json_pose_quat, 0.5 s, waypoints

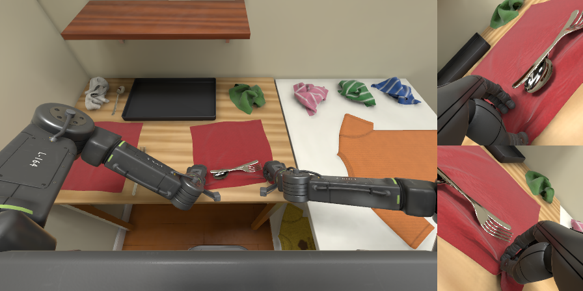R 394 -179 864, 2 0 -100, 99 11 2, 0, tips 15 40 102, 18 48 105, 3 41 102, -10 42 102, -23 44 92. L 380 57 863, 2 -2 -100, -100 9 -3, 36, tips 13 -16 104, 17 -64 105, 3 -66 105, -11 -65 102, -23 -67 92. Base. Head 0 57. Camera 122 -1 1503, 54 0 -84, 0 -100 0
{"right": {"position": [0.394, -0.179, 0.864], "rotation": [0.006, 0.668, 0.744, 0.008], "gripper": 0.000, "thumb": [0.015, 0.040, 0.102], "index": [0.018, 0.048, 0.105], "middle": [0.003, 0.041, 0.102], "ring": [-0.010, 0.042, 0.102], "little": [-0.023, 0.044, 0.092]}, "left": {"position": [0.380, 0.057, 0.863], "rotation": [0.002, -0.675, 0.738, -0.015], "gripper": 0.036, "thumb": [0.013, -0.016, 0.104], "index": [0.017, -0.064, 0.105], "middle": [0.003, -0.066, 0.105], "ring": [-0.011, -0.065, 0.102], "little": [-0.023, -0.067, 0.092]}, "base": [0.000, 0.000, 0.000], "head": [-0.001, 0.999]}

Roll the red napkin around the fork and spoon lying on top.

{"right": {"thumb": [0.017, 0.067, 0.085], "index": [0.016, 0.029, 0.096], "middle": [0.004, 0.039, 0.101], "little": [-0.023, 0.043, 0.092]}, "left": {"position": [0.381, 0.057, 0.859], "rotation": [0.005, -0.675, 0.738, -0.018], "gripper": 0.023, "thumb": [0.013, -0.023, 0.103], "index": [0.017, -0.059, 0.105], "middle": [0.003, -0.059, 0.105], "ring": [-0.011, -0.055, 0.102], "little": [-0.023, -0.058, 0.092]}}
